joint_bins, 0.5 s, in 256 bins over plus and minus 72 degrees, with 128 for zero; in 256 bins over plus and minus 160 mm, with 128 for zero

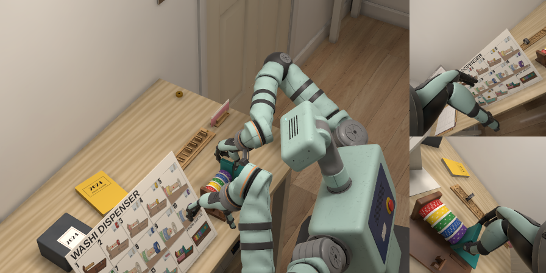R joints 135 57 -76 127 130 -128 156, 484 -74 109, -1 -4 -100, 97 -25 0, 26, tips 13 12 104, 13 63 105, 5 38 53. L joints 166 102 -77 114 165 -141 104, 404 299 317, 0 0 -100, -100 0 0, 81, tips 13 10 103, 18 -89 104, 3 -90 105. Torso joints 60. Base. Camera 92 1209 1533, 24 -67 -70, -95 -32 -1

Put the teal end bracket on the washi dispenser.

126 127 127 129 125 129 129 34 128 128 128 128 128 128 128 128 128 128 128 128 128 128 128 128 255 128 128 128 128 128 128 128 128 128 128 128 128 128
